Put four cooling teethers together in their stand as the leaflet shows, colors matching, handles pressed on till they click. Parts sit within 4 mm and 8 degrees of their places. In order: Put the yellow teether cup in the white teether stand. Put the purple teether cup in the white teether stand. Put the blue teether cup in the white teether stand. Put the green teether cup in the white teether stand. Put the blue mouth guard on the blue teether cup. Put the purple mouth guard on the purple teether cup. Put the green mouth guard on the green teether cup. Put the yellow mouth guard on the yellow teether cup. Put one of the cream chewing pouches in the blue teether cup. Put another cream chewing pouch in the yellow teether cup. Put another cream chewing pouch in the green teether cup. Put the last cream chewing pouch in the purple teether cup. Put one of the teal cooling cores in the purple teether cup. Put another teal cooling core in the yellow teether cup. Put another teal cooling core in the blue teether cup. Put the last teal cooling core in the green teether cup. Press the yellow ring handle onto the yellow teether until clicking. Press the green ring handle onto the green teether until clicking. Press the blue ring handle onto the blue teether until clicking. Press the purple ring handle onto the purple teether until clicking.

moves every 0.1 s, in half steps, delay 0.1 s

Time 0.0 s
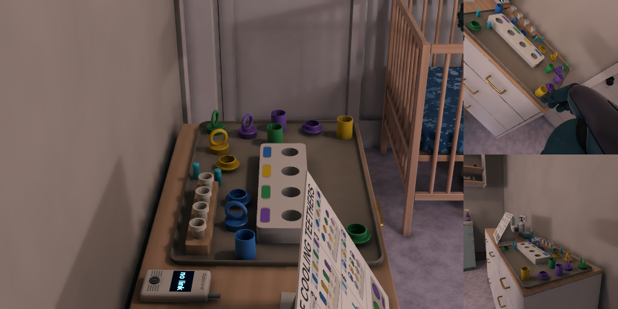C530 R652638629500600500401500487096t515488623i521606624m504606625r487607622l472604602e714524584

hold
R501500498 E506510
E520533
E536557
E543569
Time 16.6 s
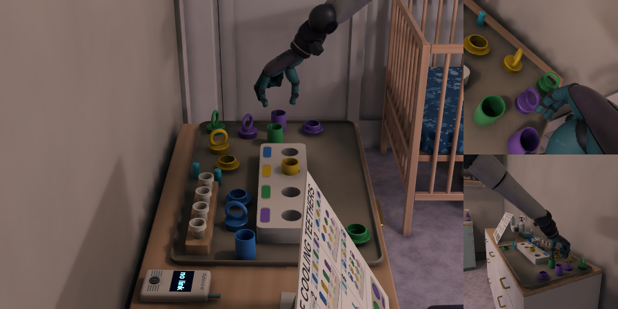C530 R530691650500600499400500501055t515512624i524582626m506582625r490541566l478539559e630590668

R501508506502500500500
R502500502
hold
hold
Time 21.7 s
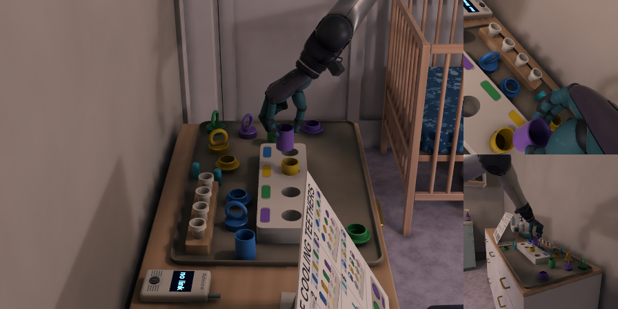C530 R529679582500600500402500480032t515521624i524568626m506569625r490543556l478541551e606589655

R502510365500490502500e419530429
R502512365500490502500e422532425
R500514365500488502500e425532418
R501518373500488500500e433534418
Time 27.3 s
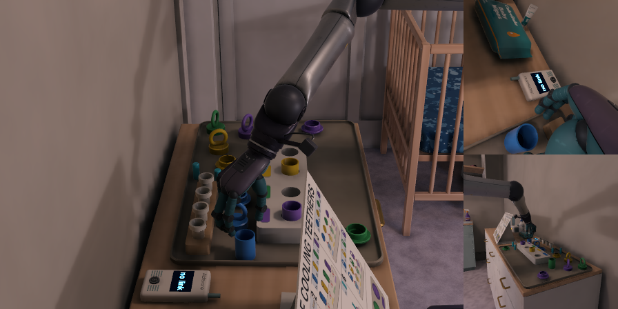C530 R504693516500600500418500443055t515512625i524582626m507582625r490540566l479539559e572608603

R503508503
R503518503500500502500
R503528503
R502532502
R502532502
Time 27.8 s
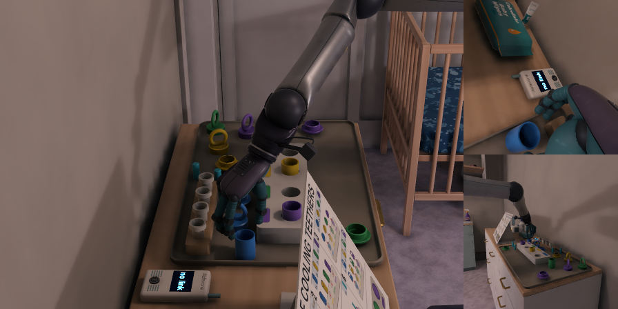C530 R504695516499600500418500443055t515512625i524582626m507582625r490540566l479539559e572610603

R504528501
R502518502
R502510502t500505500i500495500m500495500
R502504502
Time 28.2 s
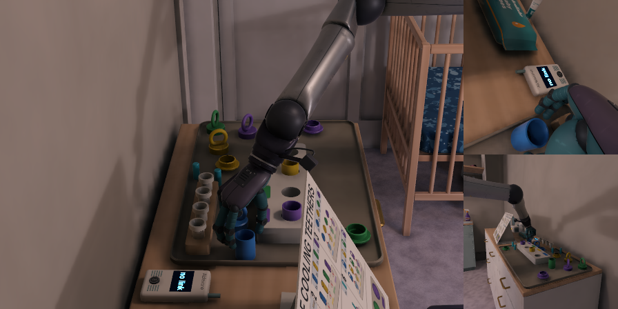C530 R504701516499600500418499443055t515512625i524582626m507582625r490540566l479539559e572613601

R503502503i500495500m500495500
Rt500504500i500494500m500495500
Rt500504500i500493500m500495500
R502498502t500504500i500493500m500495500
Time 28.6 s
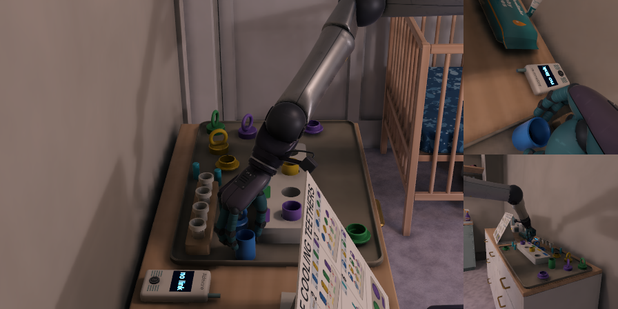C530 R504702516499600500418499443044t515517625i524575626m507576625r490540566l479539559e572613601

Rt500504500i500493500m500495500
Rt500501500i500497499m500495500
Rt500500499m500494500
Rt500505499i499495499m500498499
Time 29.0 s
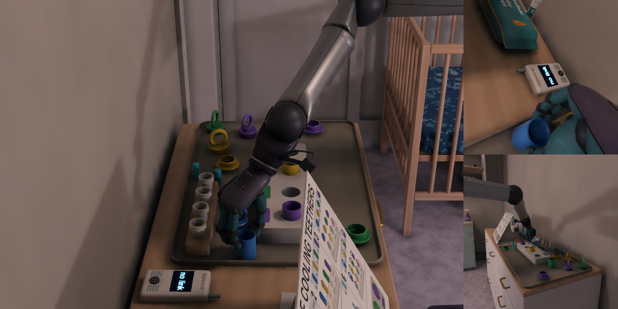C530 R504702516499600500418499443036t515519625i524570626m507570626r490540566l479539559e572613601

Rt501515497i499491498m499496498r500500498l500500498
Rt502523496i498488498m499493497r500500497
R502496502t502525495i498487497m499491497l501500497
R502484502r500500497l501500497
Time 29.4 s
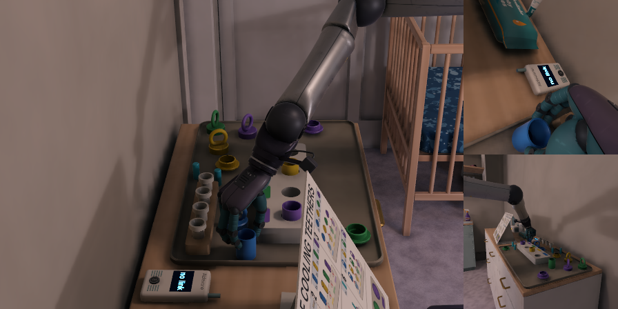C530 R504702516499600500418499443033t515520624i524568626m506568625r490540564l479539558e572613601

R503466503t502522494i498486496r500500497
R504440507500502500500l500500498
R508422517500504500500r500500497l500500498e502458526
R518418547500508500500e510448555
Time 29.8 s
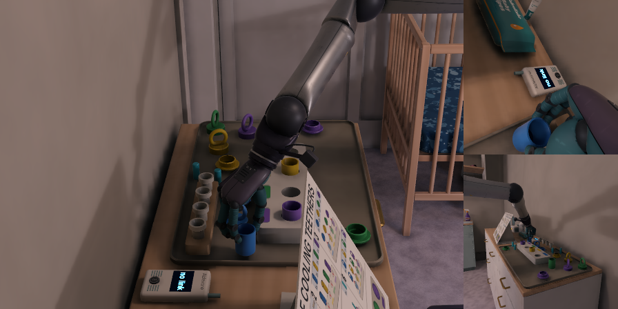C530 R504697517499600500417499444032t515521624i524568626m506568625r491540561l479539555e572610603

R529426580500514500500r499500497l500501498
R538440609500516500500e534448599
R542456620500516498500e543454603
R543470626500516498500r500501499l500501499e551466606
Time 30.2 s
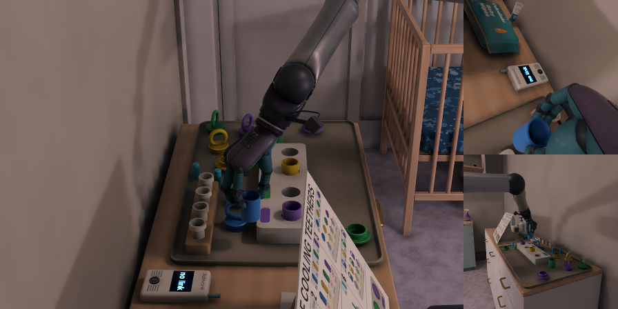C530 R508684528499600500414499449032t515521624i524568626m506568625r490540558l479540553e575600615

R543478626500516498500e556470600
R546486627500518500500e561474595
R546488627502518500500t501522494r500501499l500501499e567478592
R546494627502518500500
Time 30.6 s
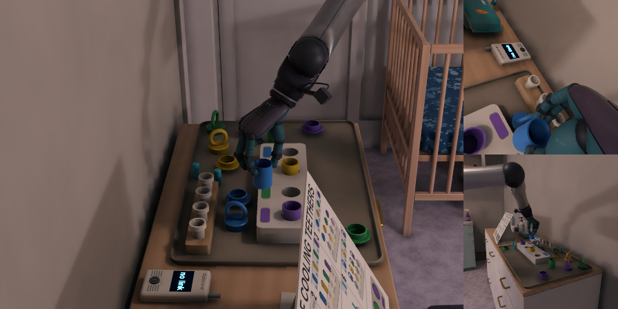C530 R515679550499600499409499459032t515521624i524568626m506568625r490541557l478541552e585594634

R544496628500516498500
R544502628500516498500r500501499e580482577
R544504628500516500500e583488572
R545512625500516500500e584494566
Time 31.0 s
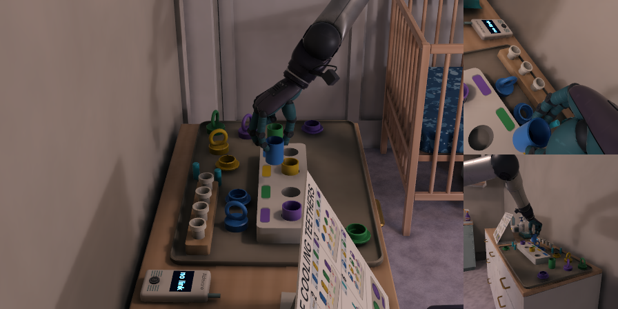C530 R523679573499600500405499468032t514521624i524568626m506568625r490542556l478542551e598590649

R544516621500516500500e584496560
R540524610500516500500e574504548
R535528595500514500500e561510536
R525532568502510498500e540518524
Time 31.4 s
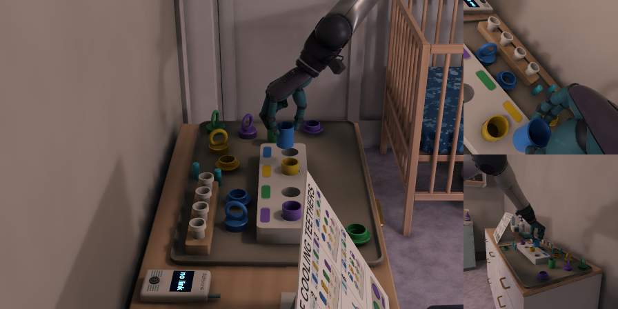C530 R530681594499600500402499478032t514521624i524568626m506568625r490542556l478542551e613590660

R515530542502508498500e521522514
R508522519e510518508
Re505510505
hold
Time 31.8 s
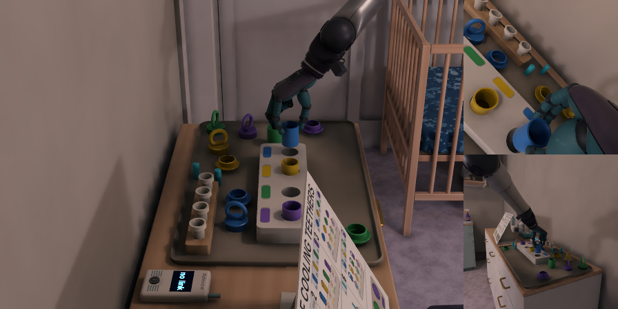C530 R533687604500600500401500483032t514521624i524568626m506568625r490542556l478542551e618593663

hold
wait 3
R502498498
R501498496
hold
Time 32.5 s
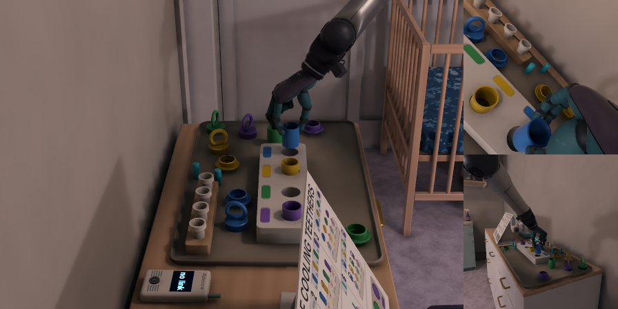C530 R533687604500600500401500483032t514521624i524568626m506568625r490542556l478542551e619594663

hold
hold
R502506498
R499514496
R499520496
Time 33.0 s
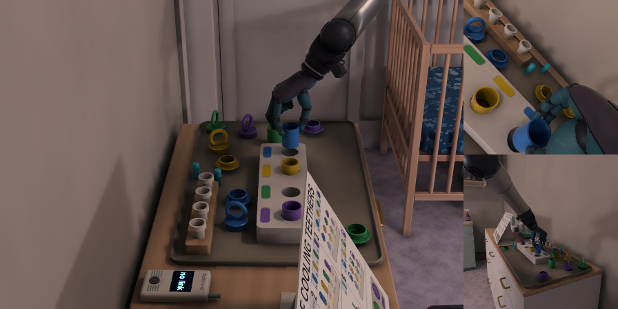C530 R533687604500600500401500483032t514521624i524568626m506568625r490542556l478542551e618594663

R499518496
R502516498500500502500
R502516500
R502520500
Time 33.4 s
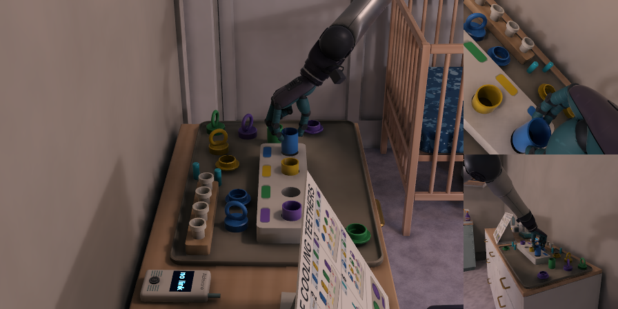C530 R533691603500600500401500483032t514521624i524568626m506568625r490542556l478542551e617597663

R502524500
R502526500
R502526500
R502522500e498522500
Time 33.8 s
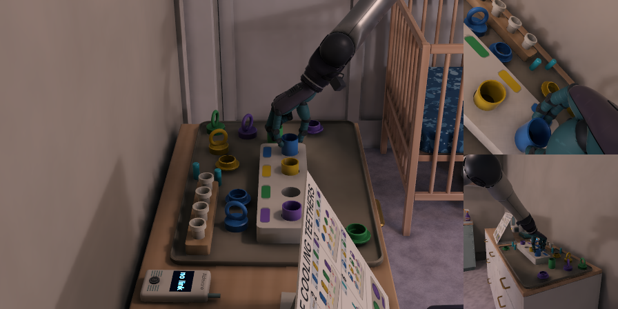C530 R533695603500600500401500483032t514521624i524568626m506568625r490542556l478542551e617600663

R502516500e502520502
R502508500
hold
hold
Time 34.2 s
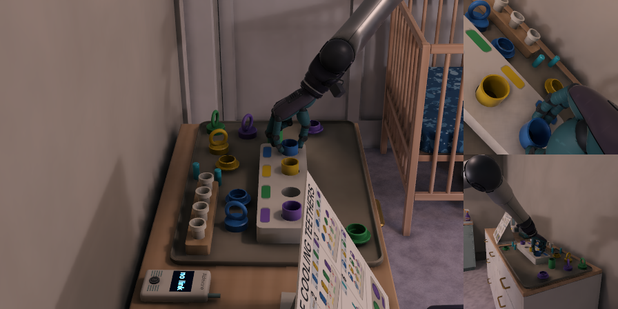C530 R533698603499600500401500483032t514521624i524568626m506568625r490542556l478542551e617604663

Rt502517496i498489497m501493497r500501500
Rt501506499i499496499m500497499
R502496498t500499500i500501500m500501500r500499500
R502494500t500497500i500503500m499503500r500499500
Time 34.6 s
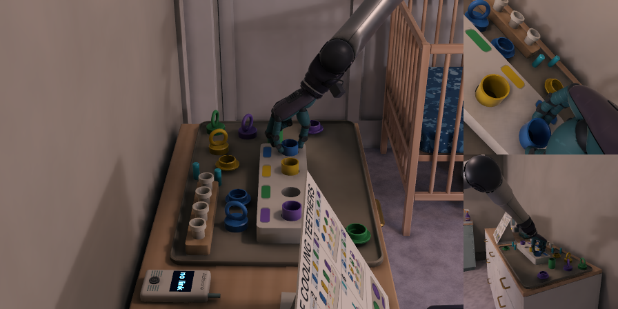C530 R533698603499600500401500483034t514520624i524569626m506568625r490543556l478542551e617604663

R502484502t500496500i500505500m500505500
R500472508t500489500i500515499m500514500r500499504l500499504
R494462530t501492500i500512499m501511500l500499503e509454502
R488458558t501496500i500507499r500499507l501498506e515440503
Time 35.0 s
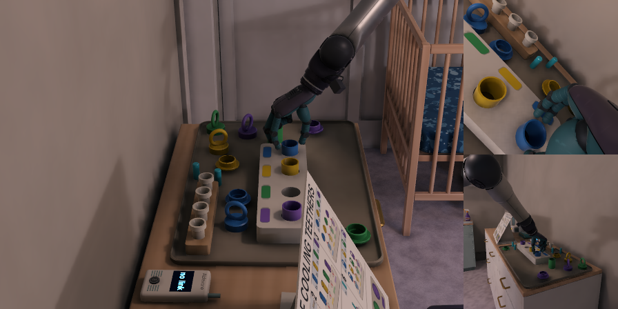C530 R533695604499600500401499483051t514512624i524579626m506578625r490541558l478541553e617602663

R482464588498500500500t501501500i500501500l500499503e516428501
R478474607r500500504l500500503e511426496
R476488609t500501500l500500502e502436489
R478500599i500499500r500500502e496456489
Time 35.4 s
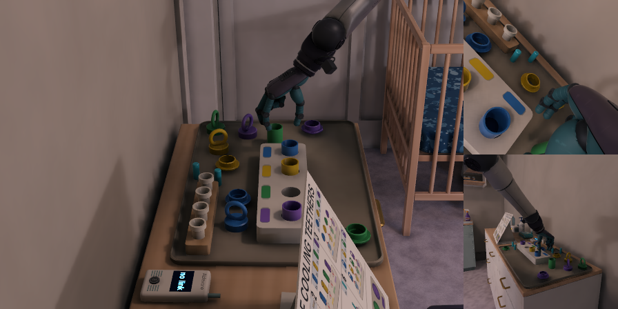C530 R530690617500600500401500483056t515511624i524583625m506582625r490540564l478540557e620590663

R485510571
R491516545l501500501
R496514521
hold
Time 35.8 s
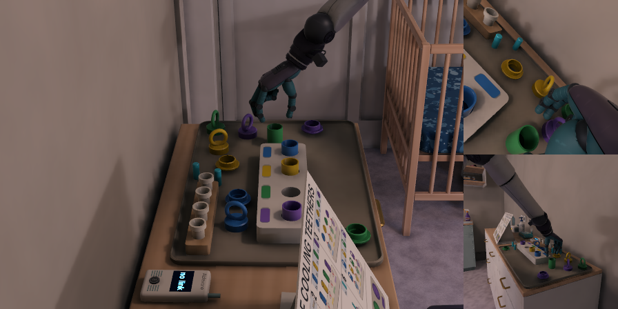C530 R526692631499600499401499483055t515511624i524582625m506582625r490540566l479539559e619585662

hold
hold
R502508500
R502518500502502498500
R502528500
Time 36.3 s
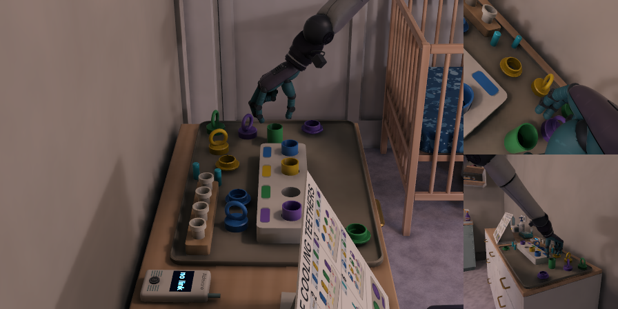C530 R526693632499600500401499483055t515511624i524582625m506582625r490540566l479540559e618586662

R502532498
R502532498
R502526498
R502518500
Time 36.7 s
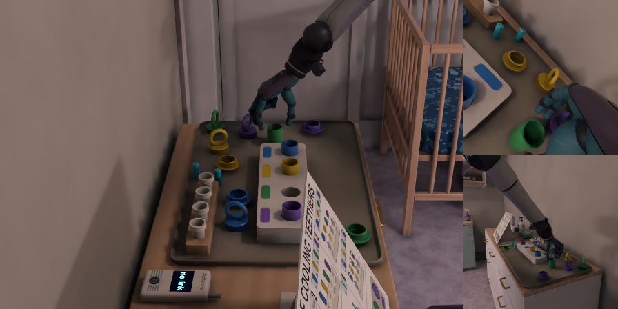C530 R526699632501600500401501484055t515511624i524582625m506582625r490540566l479540559e616590662

R504510499t500505500i500495500m500495500
R504506499
Rt500505500i500495500m500495500
Rt500504500i500495500m500495500
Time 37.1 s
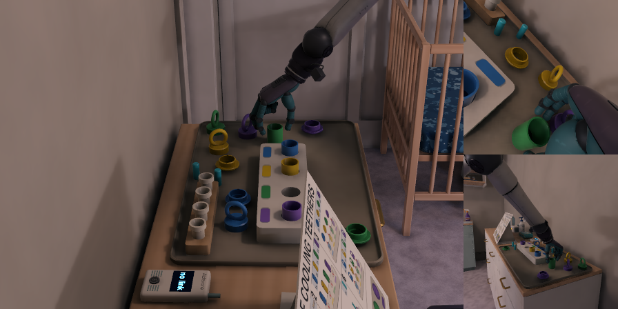C530 R526701632500600500401500484049t515515624i524578625m506579625r490540566l479540559e616592662

R502500498t500504500i500495500m500495500
Rt500504500i500495500m500495500
Rt500504500i500495500m500495500
Rt500504500i500495500m500495500
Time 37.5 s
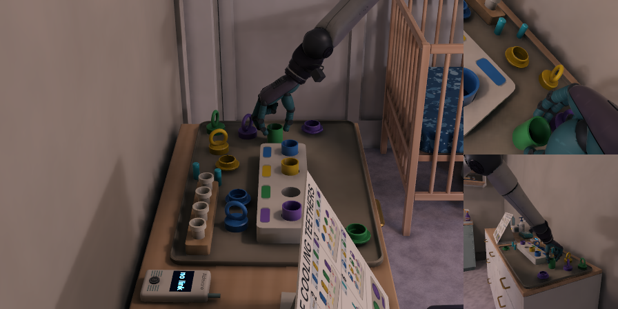C530 R526702632500600500401500484039t515519624i524573625m506573625r490540566l479540559e616592662

Rt500499500i500499500m500495500
Rt500504499i500498499m500499499
R502498500t501513498i499495499m500496499r500500498l500500499
Rt501521495i499491498m500493497r500500497l500500497
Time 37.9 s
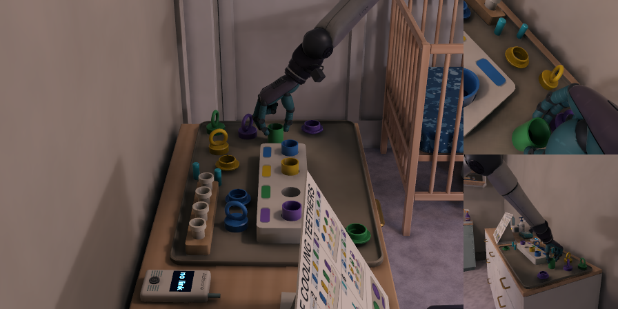C530 R526702632500600500401500484036t515519624i524570625m506569625r490540566l479540559e616592662

Rt502522495i499489498m500491497
R502496498t501521495i498487497m499489496r500500497
R502486498r499500497l501501498e504494501
R502470498i498488497l501501498e506484501
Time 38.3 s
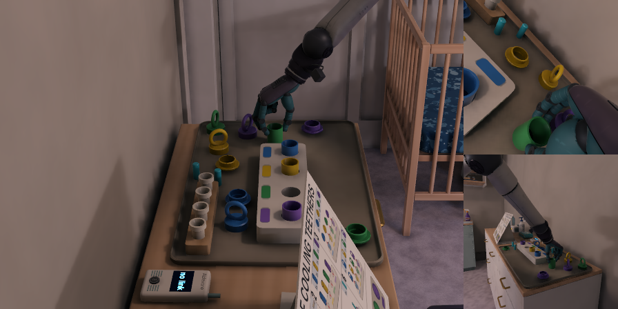C530 R526702632500600500401500484032t515522624i524570625m506570625r491540562l479540556e616592662

R502448491m500490497r500500497l500501498
R504430479
R505418456r500501497l500500498
R508418431e503444487
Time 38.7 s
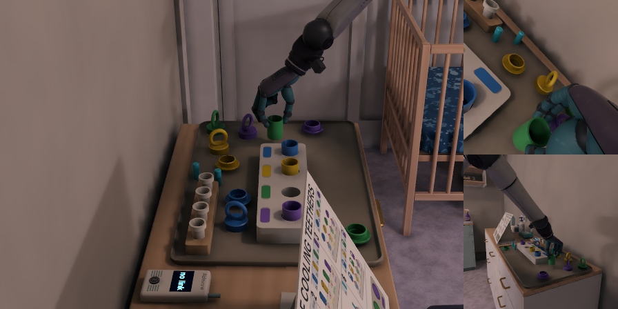C530 R526694631500600500401500484032t515522624i524569625m506569625r490540559l479541554e618586662

R507428407l500501498e495462487
R507444390e485482487
R507462380r500501499e472498484
R508476376e464512483
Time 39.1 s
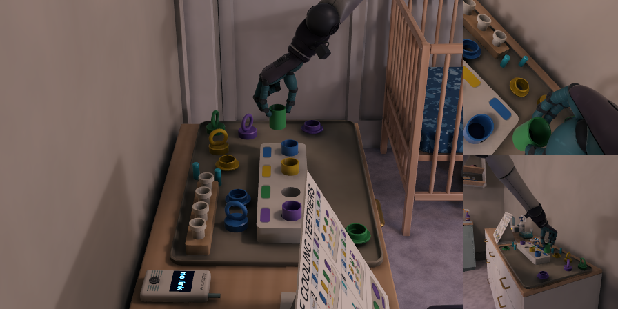C530 R527681617500600500401500484032t515522624i524569625m506569625r490541557l478542552e617579659

R510486373e455520479
R510494373r499501499l500500499e445528473
R510502373e438534466
R508510374e432540459
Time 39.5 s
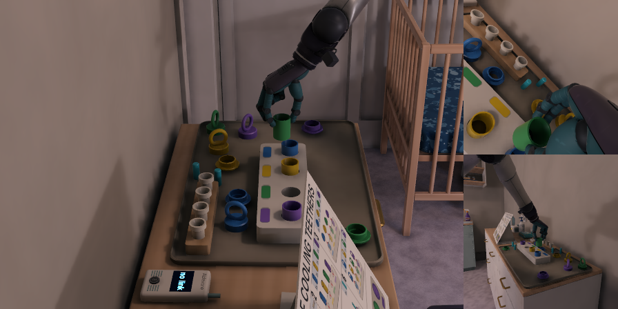C530 R528678595501600500401501484032t515522624i524569625m506569625r490542556l478542551e610582656

R508516374e428542452
R507522378e427544444
R507526392e433544443
R509530408e444544451
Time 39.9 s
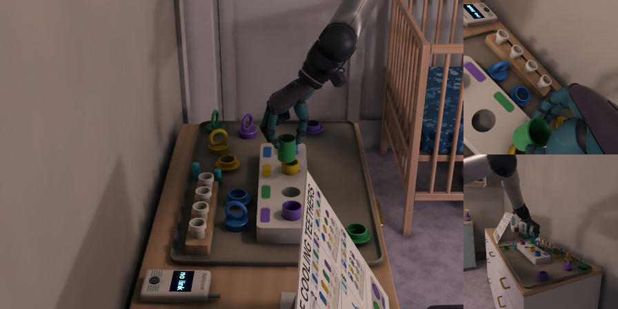C530 R529681573501600500401501484032t515522624i524569625m506569625r489543556l478542551e597589648

R507528435
R505526458
R504516481500498502500
R503508493
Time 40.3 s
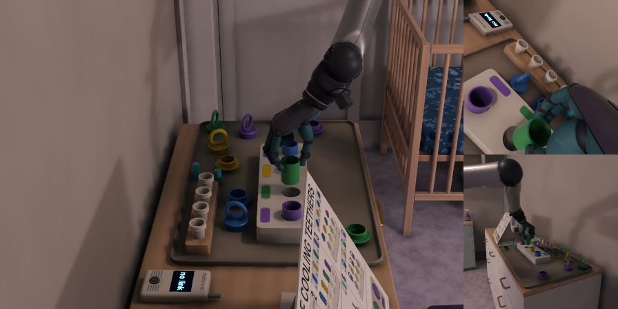C530 R530686560501600500401501484032t515522624i524569625m506569625r489543556l478542551e589596640

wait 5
R502498502
hold
hold
R502506502
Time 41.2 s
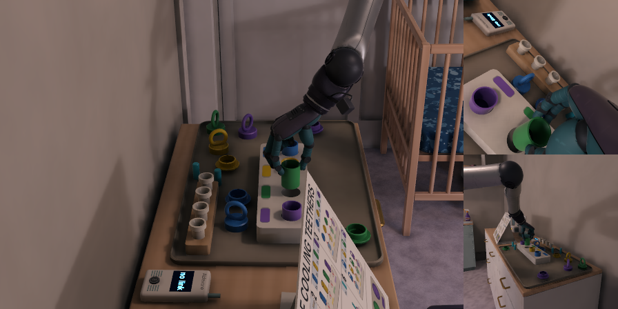C530 R530687559500600500401500483032t515522624i524569625m506569625r489543556l478542551e588597639

R504514501
R504518499
R502518500
R502518500
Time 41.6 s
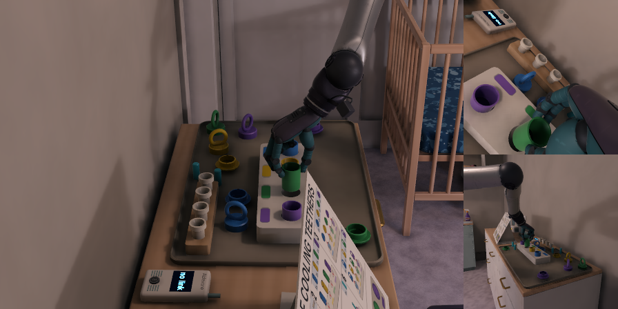C530 R530689559500600500401500483032t515522624i524569625m506569625r489543556l478542551e588598639

R502518502
R502520502e500522502
R502522502
R502526500
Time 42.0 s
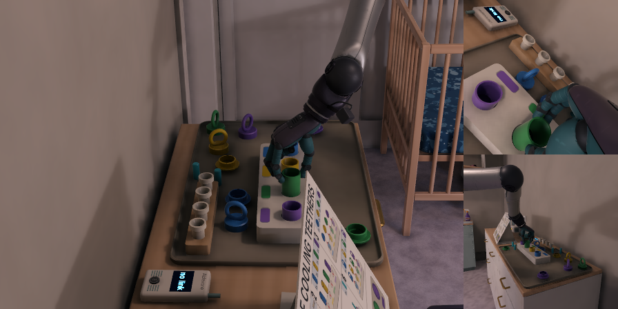C530 R530693559500600500401500483032t515522624i524569625m506569625r489543556l478542551e588600639

R502526500
R502522500
R502516502
hold
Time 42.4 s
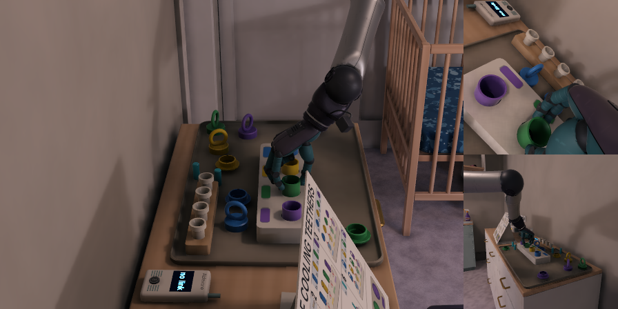C530 R530697559500600500401500483032t515522624i524569625m506569625r489543556l478542551e587604638

hold
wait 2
Rt501511498i499494499m500495499
R502496500t499500500i500499500m500499500
Rt500498500i500502500m500502500
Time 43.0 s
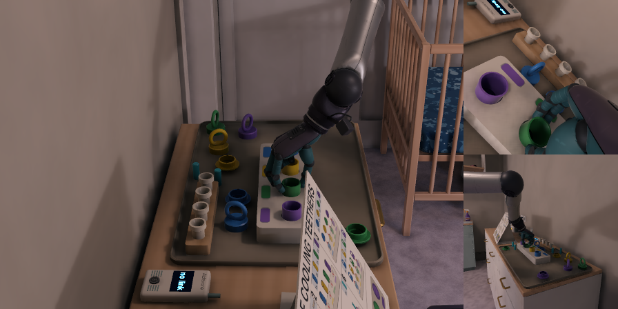C530 R530699559500600500401500483032t515522624i524569625m506569625r489543556l478542551e587605638

Rt500496500i500504500m500504500
Rt500491500i500512500m500512500r500499502l500499501
Rt500490500i500511500m500512500r501497503l501497503e479440468
Rt500494500m500508500r500498506l500499504e468410446
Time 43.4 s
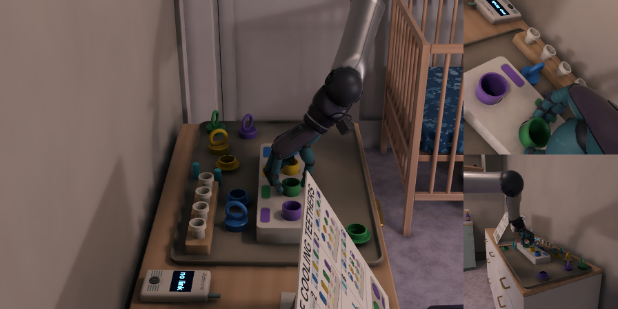C530 R530698559500600500401500483042t515517624i524575626m506574626r489542556l478542551e587605638

Ri500502500r500499504l501499503e468398437
Rt500501500r500500503l501500506e474416436
Rr500500502e480422437
Rr500500502e481428430
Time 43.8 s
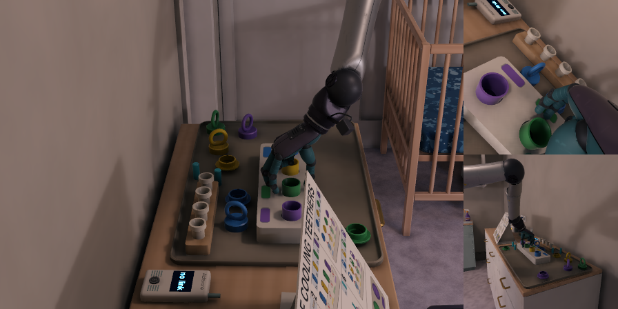C530 R530699559500600500401500483056t515511624i524582626m506582626r490540561l478539556e582590629

R500488502r500500502e489432437
R500476500500496500500r500500502e499438455
R493460504500488500500t500499500r500500502e509442476
R481444506500480500500r500500502e519436484
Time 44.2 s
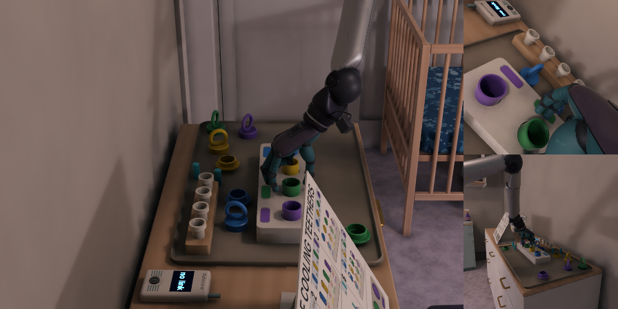C530 R530697559500600500402500483055t515512624i524582626m506582626r490540564l479539559e580578619

R454448514500470500500e516440478
R426464518500462500500e506454460
R407488522500458500500e488482445
R399510524498456500500
